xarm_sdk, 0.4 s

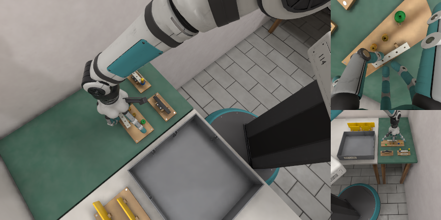R 708 -8 819, 0 -1 -100, 80 60 0, 24, tips 0 -20 147, 111 -36 131, 12 16 146, -12 16 146, -111 -36 131. Camera 560 228 1458, -3 -37 -93, -100 -1 4
arm.set_servo_cartesian([708.4, -7.9, 819.1, -179.8, 0.3, 126.6])
arm.set_gripper_position(130)
arm.move_thumb(0.0, -20.4, 146.5)
arm.move_index(111.1, -36.0, 130.8)
arm.move_middle(11.8, 16.1, 146.2)
arm.move_ring(-11.8, 16.1, 146.2)
arm.move_little(-111.1, -36.0, 130.8)

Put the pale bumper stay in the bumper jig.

arm.set_servo_cartesian([709.0, -7.6, 812.8, -179.8, 0.3, 126.6])
arm.set_gripper_position(131)
arm.move_thumb(0.0, -20.5, 146.5)
arm.move_index(113.9, -37.1, 128.0)
arm.move_middle(12.0, 16.4, 146.4)
arm.move_ring(-12.1, 16.3, 146.4)
arm.move_little(-113.9, -37.1, 128.0)
